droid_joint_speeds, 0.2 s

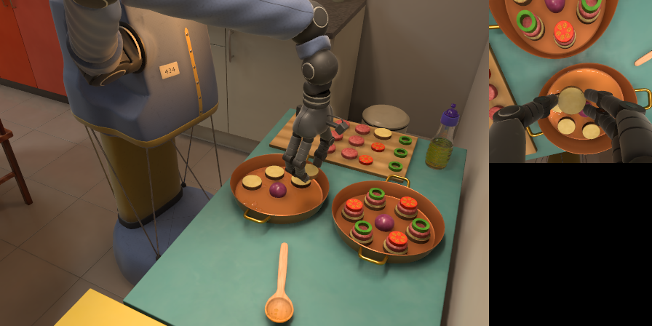R joints 132 27 -125 109 -65 30 -95, 726 -127 98, 0 0 -100, -13 -99 0, 44, tips 0 -33 176, 15 33 178, -15 34 178. Torso joints 447. Base. Camera 1136 -894 729, -51 63 -59, 78 62 0

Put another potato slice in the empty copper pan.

[-0.13, 0.06, -0.14, -0.05, 0.08, -0.14, -0.26, 0.80, 0.000, 0.000, 0.000, 0.000, 0.000, 0.000, 0.000, 0.000, 0.000, 0.004, 0.000, 0.000, 0.00]
